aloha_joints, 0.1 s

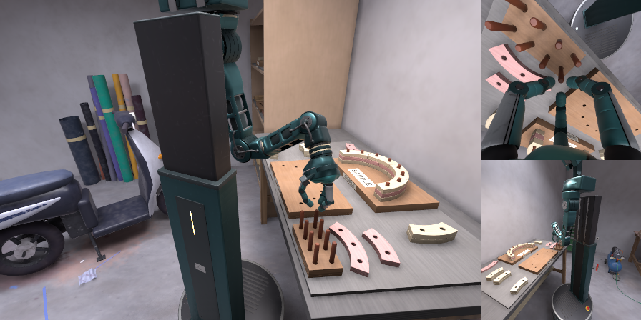R joints 96 7 117 -26 -92 -147, -4 -360 136, 0 0 -100, 74 67 0, 23, tips 0 -20 153, 17 10 153, -17 10 153. Torso joints 765. Base. Camera -622 -445 573, 79 44 -43, 47 -88 -5
[1.671, 0.128, 2.049, -0.445, -1.613, -2.560, 0.15, 0.000, -0.020, 0.153, 0.017, 0.010, 0.153, -0.017, 0.010, 0.153, 0.765, 0.000, 0.000, 0.000]

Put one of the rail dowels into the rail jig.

[1.670, 0.105, 2.005, -0.444, -1.552, -2.532, 0.15, 0.000, -0.020, 0.153, 0.017, 0.010, 0.153, -0.017, 0.010, 0.153, 0.765, 0.000, 0.000, 0.000]
